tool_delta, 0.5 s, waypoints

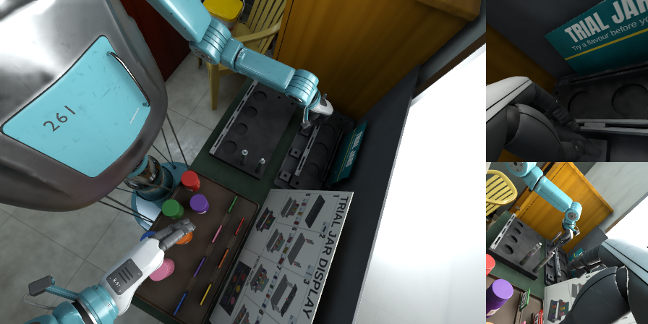R -120 490 -1, 24 94 24, 66 -34 67, 96, tips 15 -12 123, 21 106 124, 4 106 125. L 291 646 400, 0 100 0, -97 0 -26, 11, tips 15 -34 124, 21 -59 126, 4 -60 125. Base. Camera 1578, 7 93 36, 100 -7 0

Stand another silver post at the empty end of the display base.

L494502475500500500489t501494498i499506498m500502499
